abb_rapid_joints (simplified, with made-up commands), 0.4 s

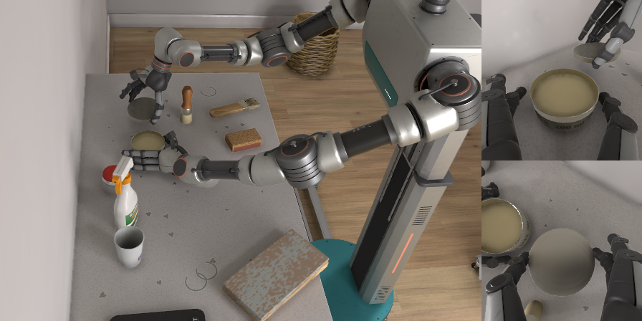R joints 44 13 -30 71 32 -80 80, 759 -231 62, 37 19 -91, 55 -83 5, 98, tips 0 -60 146, 23 78 145, 0 56 147, -23 78 145. L joints 63 4 -101 36 -142 -19 -56, 744 -90 24, 61 -75 -26, -79 -61 -8, 118, tips 0 70 145, 23 -90 139, 0 -66 147, -23 -89 140. Torso joints 858. Base. Camera 782 1153 1193, -18 -70 -69, -98 15 10
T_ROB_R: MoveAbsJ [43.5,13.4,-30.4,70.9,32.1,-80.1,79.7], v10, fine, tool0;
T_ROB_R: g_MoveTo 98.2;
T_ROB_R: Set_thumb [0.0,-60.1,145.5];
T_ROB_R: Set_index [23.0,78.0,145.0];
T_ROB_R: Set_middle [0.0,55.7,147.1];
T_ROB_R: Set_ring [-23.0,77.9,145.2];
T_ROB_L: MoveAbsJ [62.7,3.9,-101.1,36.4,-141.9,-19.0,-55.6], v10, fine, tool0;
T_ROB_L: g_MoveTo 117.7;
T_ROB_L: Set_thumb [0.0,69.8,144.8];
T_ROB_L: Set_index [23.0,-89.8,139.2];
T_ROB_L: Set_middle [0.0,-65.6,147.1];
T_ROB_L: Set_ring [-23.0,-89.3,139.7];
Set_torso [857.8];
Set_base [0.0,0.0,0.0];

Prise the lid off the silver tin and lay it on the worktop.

T_ROB_R: MoveAbsJ [42.5,14.0,-31.9,66.2,32.1,-74.3,78.9], v150, fine, tool0;
T_ROB_R: g_MoveTo 82.8;
T_ROB_R: Set_thumb [0.0,-44.6,146.5];
T_ROB_R: Set_index [23.0,77.9,145.1];
T_ROB_R: Set_middle [0.0,31.8,146.6];
T_ROB_R: Set_ring [-23.0,77.8,145.3];
T_ROB_L: MoveAbsJ [62.7,4.0,-101.0,36.7,-141.8,-18.9,-55.7], v10, fine, tool0;
T_ROB_L: g_MoveTo 119.7;
T_ROB_L: Set_thumb [0.0,69.6,144.8];
T_ROB_L: Set_index [23.0,-102.4,129.4];
T_ROB_L: Set_middle [0.0,-67.5,146.8];
T_ROB_L: Set_ring [-23.0,-101.2,130.1];
Set_base [0.0,0.1,0.0];
